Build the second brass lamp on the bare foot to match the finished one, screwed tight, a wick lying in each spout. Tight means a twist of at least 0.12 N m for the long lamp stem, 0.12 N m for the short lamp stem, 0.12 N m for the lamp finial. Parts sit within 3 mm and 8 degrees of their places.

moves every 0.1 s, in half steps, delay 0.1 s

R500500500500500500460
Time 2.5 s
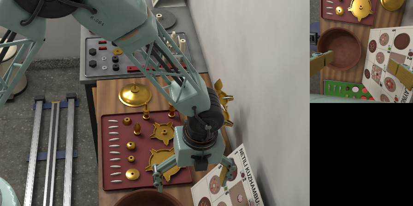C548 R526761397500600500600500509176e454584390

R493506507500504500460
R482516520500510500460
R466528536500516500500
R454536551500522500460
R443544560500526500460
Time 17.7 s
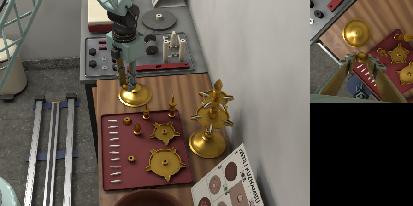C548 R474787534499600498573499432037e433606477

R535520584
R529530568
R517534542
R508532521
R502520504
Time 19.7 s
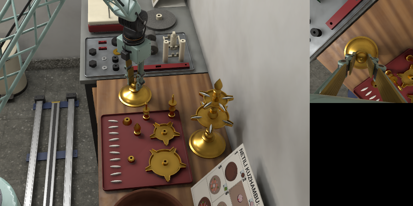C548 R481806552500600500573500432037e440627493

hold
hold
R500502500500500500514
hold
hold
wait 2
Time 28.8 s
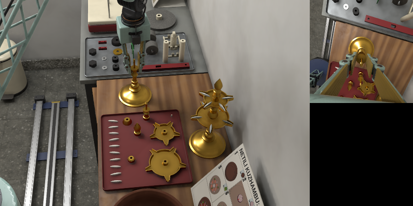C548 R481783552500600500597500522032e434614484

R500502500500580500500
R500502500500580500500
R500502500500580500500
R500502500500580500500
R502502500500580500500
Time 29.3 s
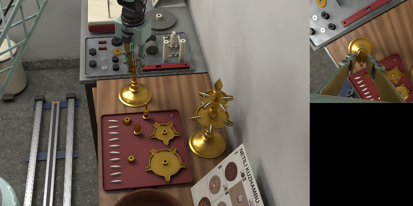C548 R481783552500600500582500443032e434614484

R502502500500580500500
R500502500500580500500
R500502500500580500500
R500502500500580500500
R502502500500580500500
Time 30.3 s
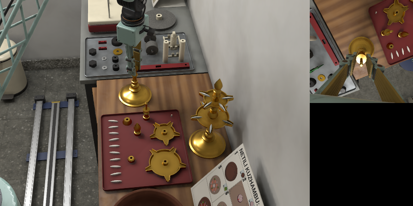C548 R481783552500600500449500414032e434614485

R502502500500580500500
R500502500500580500500
R500502500500580500500
R500502500500580500500
R502502500500580500500
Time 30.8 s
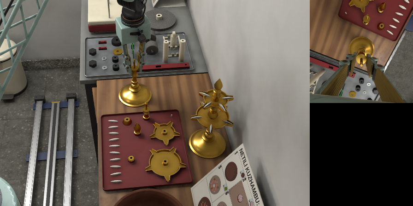C548 R481783552500600500406500465032e434614485

R502502500500580500500
R500502500500576500500
R500502500500548500500
hold
hold
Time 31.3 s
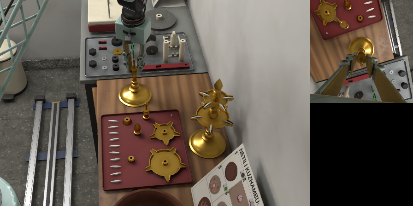C548 R481783552500600500407500536032e434614485

hold
R500502500500498500510
hold
hold
hold
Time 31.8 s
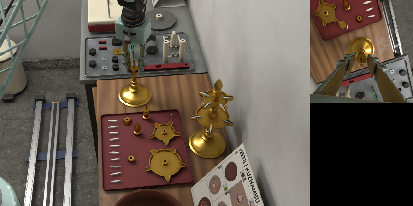C548 R481783552500600500407500538042e434614485

R500500500500482500500
R500500500500450500500
R500500500500426500500
R500500500500418500500
R500500500500418500500
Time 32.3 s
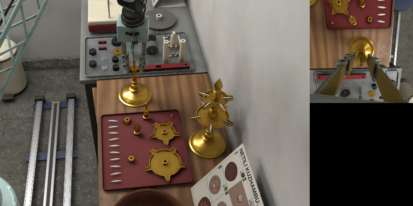C548 R481783552500600500400500499042e434614485

R500500500500416500500
R500500500500416500500
R500500500500418500500
R500500500500420500500
R500500500500420500500
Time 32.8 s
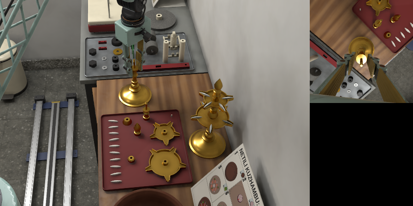C548 R481783552500600500430500429042e434614485

R502500500500418500500
R502500500500418500500
R500500500500418500500
R498500500500418500500
R500500500500418500500
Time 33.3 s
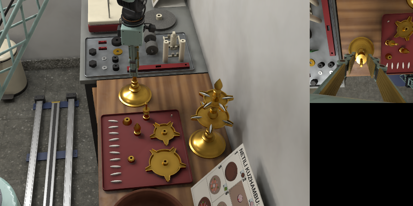C548 R481783552500600500491500400042e434614485

R500500500500420500500
R500500500500418500500
R500500500500418500500
R500500500500418500500
R500500500498418500500
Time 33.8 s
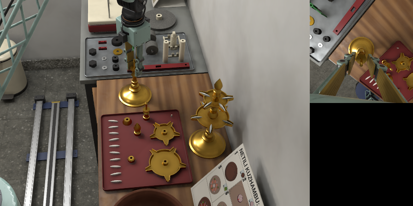C548 R481783552500600500563500422042e434614484

R500500500498418500500
R500500500500420500500
R500502500500420500500
R500500500500418500500
R500500500500418500500
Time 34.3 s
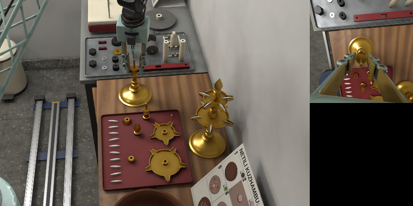C548 R481783552500600500600500495042e434614485

R500500500500418500500
R500500500500418500500
R500500500500418500500
R500500500500420500500
R500500500500420500500
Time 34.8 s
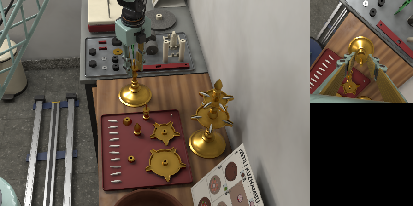C548 R481783552500600500579500561042e434614485

R500500500500418500500
R500500500500418500500
R500500500500418500500
R500500500500418500500
R500500500500420500500
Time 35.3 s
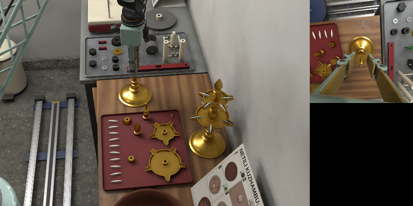C548 R481783552500600500507500600042e434614485

R500500500500420500500
R500500500500418500500
R500500500500418500500
R500500500500436500500
R500500500500470500500
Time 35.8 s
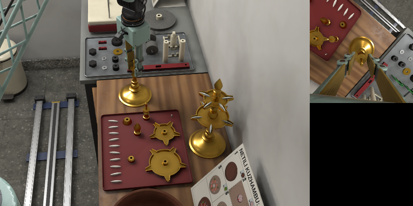C548 R481783552500600500442500582042e434614485

R500500500500494500500
hold
R500500500500500500460
R500500500500500500460
R500500500500500500460
R500500500500500500460
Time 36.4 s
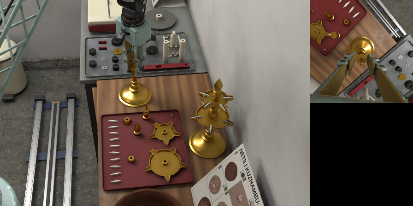C548 R481783552500600500431500573041e434614485

hold
hold
R500500500500520500500
R500500500500552500500
R500500500500574500500
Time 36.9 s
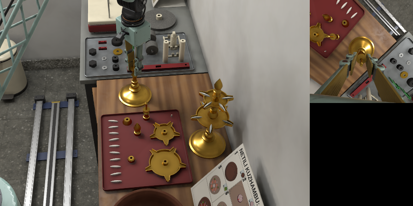C548 R481783552500600500440500580032e434614485

R500500500500580500500
R500500500500582500500
R500500500500582500500
R500500500500582500500
R500500500500580500500
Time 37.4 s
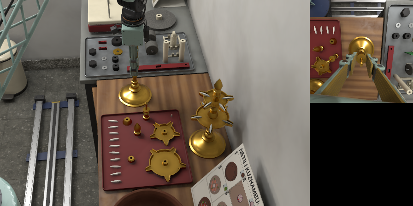C548 R481783552500600500512500599032e434614485

R500500500500580500500
R500500500500582500500
R500500500500582500500
R500500500500582500500
R500500500500582500500
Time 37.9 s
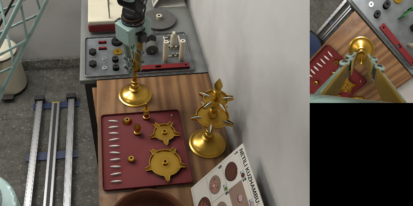C548 R481783552500600500577500564032e434614485

R500500500500582500500
R500500500500582500500
R500500500500582500500
R500500500500582500500
R500500500500580500500
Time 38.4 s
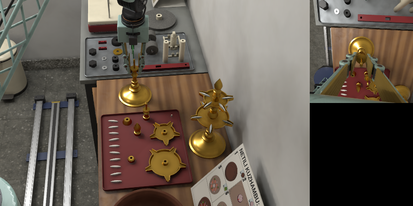C548 R481783552500600500600500500032e434614485

R502500500500580500500
R502500500500582500500
R502500500500582500500
R500500500500582500500
R502500500500582500500
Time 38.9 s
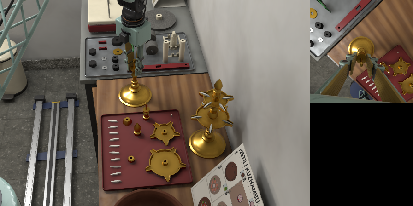C548 R481783552500600500566500425032e434614485

R502500500500582500500
R502500500500582500500
R502500500500582500500
R502500500500582500500
R502498500500580500500
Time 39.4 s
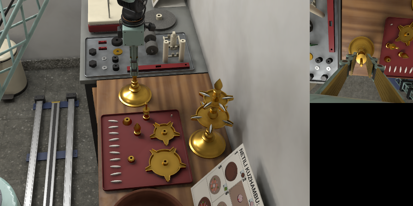C548 R481783552500600500503500400032e434614485

R502498500500582500500
R502498500500582500500
R502498500500582500500
R502498500500582500500
R502498500500582500500
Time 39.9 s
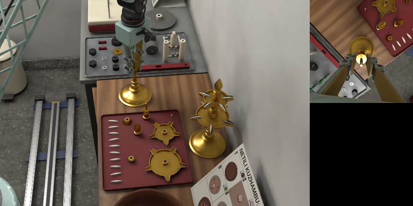C548 R481784552500600500427500431032e434614485

R502498500500582500500
R502498500500580500500
R502498500500580500500
R500498500500582500500
R500498500500582500500
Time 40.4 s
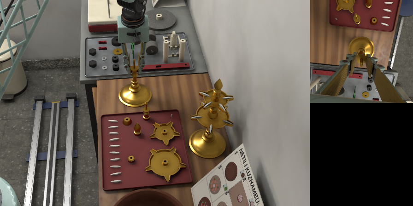C548 R481784552500600500400500501032e434614485

R500498498500564500500
R500498498500530500500
hold
hold
R500498500500500500510
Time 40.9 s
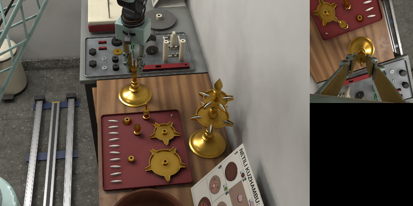C548 R481784552500600500407500537031e434614485

hold
hold
hold
R500500500500492500500
R500500500500464500500
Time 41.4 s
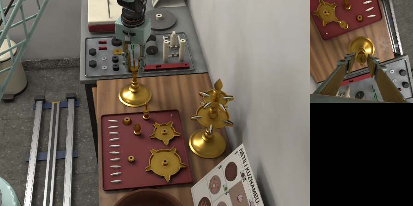C548 R481783552500600500407500537042e434614485

R500500500500436500500
R500500500500420500500
R500500500500418500500
R500500500500418500500
R500500500500418500500
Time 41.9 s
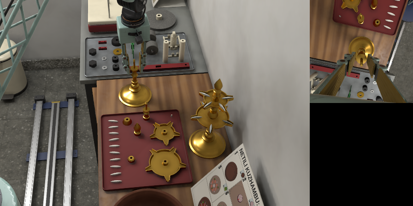C548 R481783552500600500403500475042e434614485

R500500500500418500500
R500500500500418500500
R500500500498420500500
R500500500498420500500
R500502500500418500500
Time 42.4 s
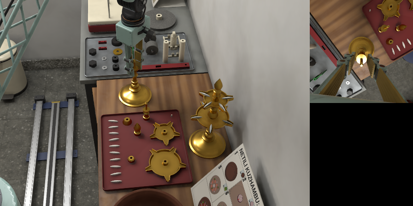C548 R481783552500600500448500415042e434614485

R500500498500418500500
R500500500500418500500
R500500500500418500500
R500500500500418500500
R500500500500420500500
